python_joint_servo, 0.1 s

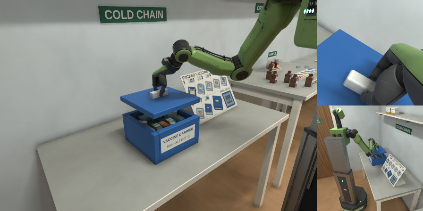R joints 3 32 114 -94 65, 470 -378 258, 10 2 -99, 53 -85 3, 8, tips 16 30 124, 15 61 125, 7 45 63, -11 43 56. Torso joints 899. Base. Camera 560 460 548, -9 -92 -39, -99 12 -4
arm.servo_j([0.060, 0.553, 1.991, -1.633, 1.131])
arm.gripper.move(0.008)
arm.move_thumb(0.016, 0.030, 0.124)
arm.move_index(0.015, 0.061, 0.125)
arm.move_middle(0.007, 0.045, 0.063)
arm.move_ring(-0.011, 0.043, 0.056)
torso.move(0.899)
base.move(0.000, 0.000, 0.000)

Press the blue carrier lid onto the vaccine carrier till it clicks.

arm.servo_j([0.068, 0.553, 1.998, -1.651, 1.133])
arm.gripper.move(0.000)
arm.move_thumb(0.018, 0.060, 0.111)
arm.move_index(0.022, 0.031, 0.111)
arm.move_ring(-0.011, 0.044, 0.056)
